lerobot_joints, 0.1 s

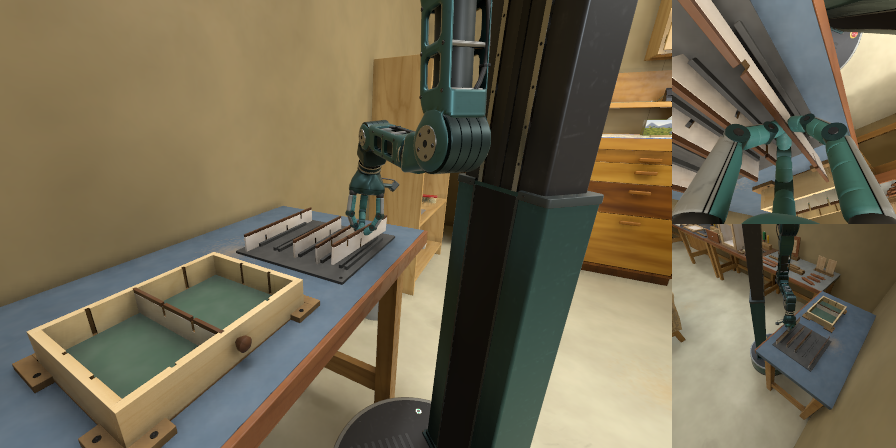R joints 85 -15 112 -5 -68 -157, 116 -242 896, 15 15 -98, 24 95 18, 1, tips 0 -6 150, 12 7 152, -5 3 151. Torso joints 841. Base. Camera 357 485 1174, -22 -92 -33, -97 23 -1
{"j1.pos": 84.9, "j2.pos": -15.0, "j3.pos": 112.1, "j4.pos": -5.2, "j5.pos": -67.6, "j6.pos": -157.5, "grip.pos": 0, "thumb_x.pos": 0.0, "thumb_y.pos": -6.1, "thumb_z.pos": 150.4, "index_x.pos": 11.7, "index_y.pos": 6.7, "index_z.pos": 151.8, "middle_x.pos": -5.5, "middle_y.pos": 3.1, "middle_z.pos": 150.8, "t1.pos": 840.7, "forward.pos": 0.0, "left.pos": 0.0, "turn_left.pos": 0.0}

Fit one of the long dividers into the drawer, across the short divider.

{"j1.pos": 83.0, "j2.pos": -15.0, "j3.pos": 112.8, "j4.pos": -6.6, "j5.pos": -68.3, "j6.pos": -155.6, "grip.pos": 17, "thumb_x.pos": 0.0, "thumb_y.pos": 15.3, "thumb_z.pos": 135.5, "index_x.pos": -19.6, "index_y.pos": -10.9, "index_z.pos": 126.4, "middle_x.pos": 21.8, "middle_y.pos": -12.5, "middle_z.pos": 125.7, "t1.pos": 840.7, "forward.pos": 0.0, "left.pos": 0.0, "turn_left.pos": 0.0}
